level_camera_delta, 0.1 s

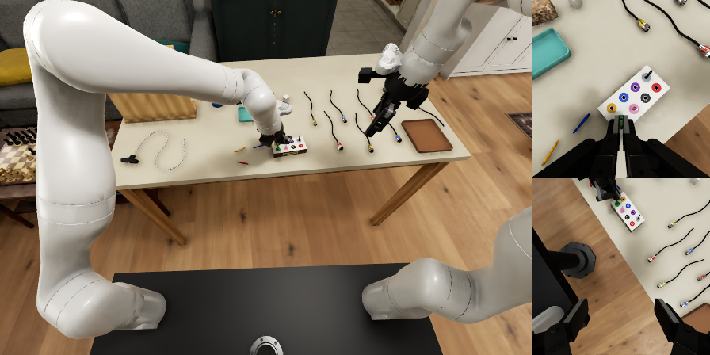R 283 416 447, -13 99 9, 46 -2 89, 85. L 41 610 556, 22 90 37, 86 0 -51, 4. Camera 693, 0 84 54, 100 0 0

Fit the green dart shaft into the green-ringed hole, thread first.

R500500500 L500503500500500500496
